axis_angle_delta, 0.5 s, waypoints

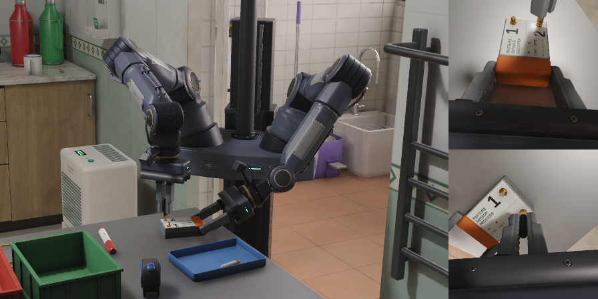R 612 -102 881, -1 0 -100, -19 -98 0, 9. L 592 -18 840, 40 -80 -44, -89 -45 0, 64. Camera 2257 308 1504, -95 -16 -27, -17 99 2

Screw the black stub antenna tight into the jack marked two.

right position: 0.0 0.0 0.0; rotation: 0.00 0.00 -1.00 59.4; gripper: 0.6
left position: 0.1 0.0 0.0; rotation: -0.64 -0.62 0.45 0.3; gripper: 5.4
